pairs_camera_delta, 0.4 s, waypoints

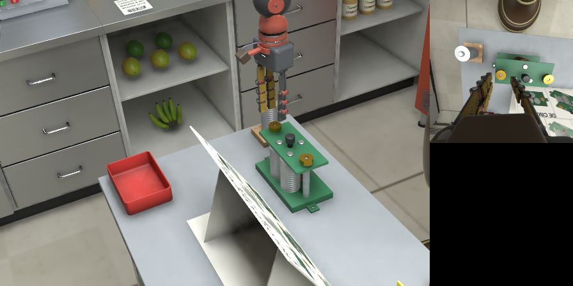R 142 -85 1389, 8 80 60, 52 48 -71, 46. Base. Camera 968, -9 -79 -60

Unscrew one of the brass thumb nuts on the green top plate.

position x=+5 y=+30 z=+24 rotation rx=+0.7 ry=+6.6 rz=+4.7
